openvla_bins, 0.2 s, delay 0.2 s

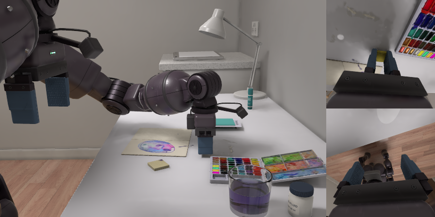R -195 -3 526, 3 97 25, -16 25 -95, 94. L 115 107 881, 4 97 24, -11 25 -96, 21. Camera 1005, -3 -97 -26

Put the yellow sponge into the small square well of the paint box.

128 128 128 128 128 128 255 127 125 127 128 128 128 57
